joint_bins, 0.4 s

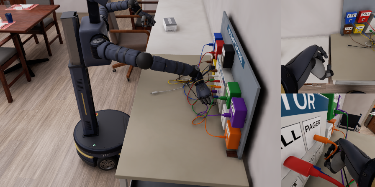R joints 94 45 -121 60 -132 72 -37, 683 -569 53, 47 -27 -84, -21 -96 20, 2, tips 17 34 107, 19 56 109, 6 45 62, -10 43 56, -22 42 51. L joints 104 88 -85 132 90 -60 62, 437 251 224, 4 -50 -87, -100 -7 0, 13, tips 17 -27 107, 17 -67 107, 6 -43 74, -10 -40 66, -21 -39 59. Torso joints 596. Base. Camera 172 -1664 941, 7 82 -57, 99 -12 -4

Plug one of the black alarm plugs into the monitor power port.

130 133 127 137 126 131 131 0 127 125 129 127 130 129 128 128 128 128 128 128 128 128 128 128 128 128 128 128 128 128 35 128 128 128 128 128 128 128 128 128 128 128 128 128 128 128 128 128 128 128
